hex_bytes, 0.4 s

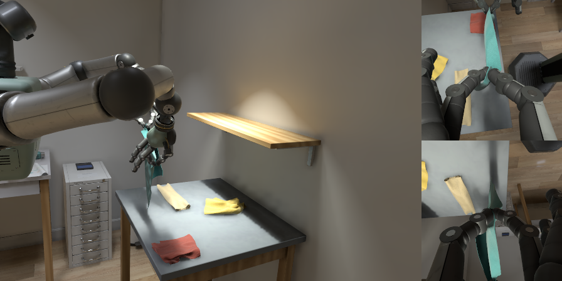R -161 305 969, -19 90 39, -89 1 -45, 0, tips 0 -6 145, 23 77 145, 0 7 148, -23 78 145. L -242 212 1150, 24 75 -62, -95 5 -31, 0, tips 0 3 143, 23 -78 145, 0 -7 149, -23 -87 141. Base. Camera 560, 2 22 98, 100 -7 0

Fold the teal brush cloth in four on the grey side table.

7DA8AA7147DE9CE7DBFFF8008008008008008008008008008008008007109178A183795676FFFF800800800800800800800800800800800800800800800
